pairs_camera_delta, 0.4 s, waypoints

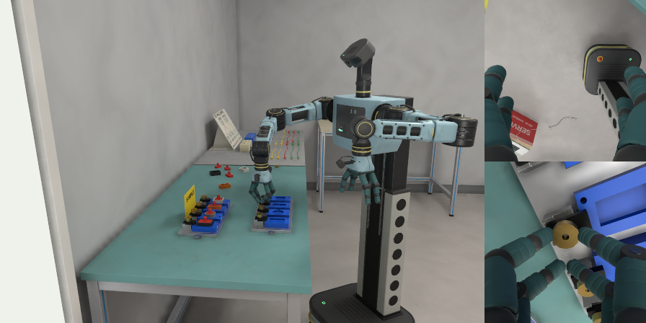R 83 162 1602, 3 97 25, 88 9 -47, 21, tips 19 -18 131, 19 19 131, -19 9 128, -19 -7 128. L 383 106 1234, 3 97 25, -37 -22 90, 112, tips 19 66 131, 19 -66 131, -19 -66 131, -19 66 131. Base. Camera 621, -3 -97 -25

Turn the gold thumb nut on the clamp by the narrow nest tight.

R: position x=-10 y=-4 z=+16 rotation rx=+1.6 ry=+63.9 rz=+16.2 grip=-14 thumb thumb_x=+0 thumb_y=+5 thumb_z=-1 index index_x=+0 index_y=-7 index_z=-2 middle middle_x=+0 middle_y=+6 middle_z=+2 ring ring_x=+0 ring_y=-6 ring_z=+2 | L: position x=+0 y=+0 z=+0 | base forward=+0 left=+0 turn_left=+0.0
